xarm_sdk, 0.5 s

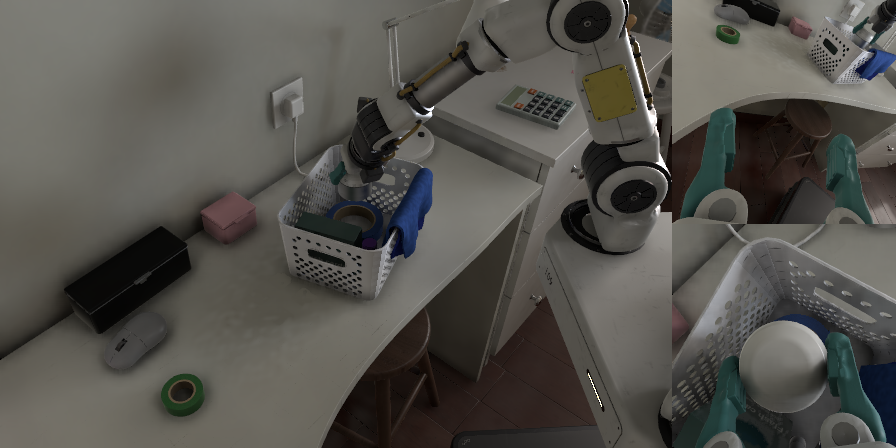R 439 -364 893, 16 -50 -85, -95 -31 0, 62. L 418 264 890, 41 -87 -27, -87 -47 17, 72. Camera 514 505 1572, -3 -73 -68, -100 5 0
right.set_servo_cartesian([439.5, -364.4, 893.5, 179.9, -31.7, -72.0])
right.set_gripper_position(735)
left.set_servo_cartesian([418.5, 263.8, 890.1, 148.2, -71.2, -31.4])
left.set_gripper_position(850)

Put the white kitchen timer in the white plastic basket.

right.set_servo_cartesian([438.8, -363.0, 817.2, 180.1, -31.7, -72.0])
right.set_gripper_position(621)
left.set_servo_cartesian([418.4, 263.8, 890.0, 148.3, -71.3, -31.5])
